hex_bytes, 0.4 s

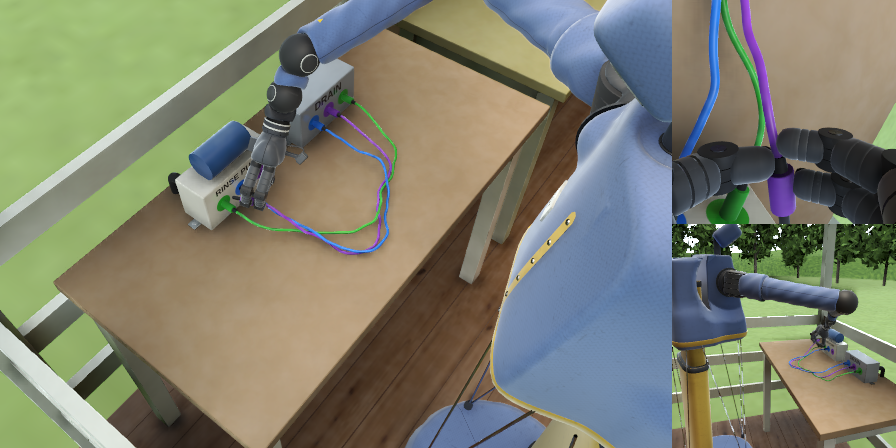R -190 1167 910, -29 79 -54, -14 -59 -80, 5, tips 0 -17 159, 15 4 160, -15 16 161. Base. Camera 1274, 0 81 59, 100 0 0

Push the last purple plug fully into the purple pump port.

8E46607216C16CFB1EFFF8008017F68007FF8058007FF802800800800
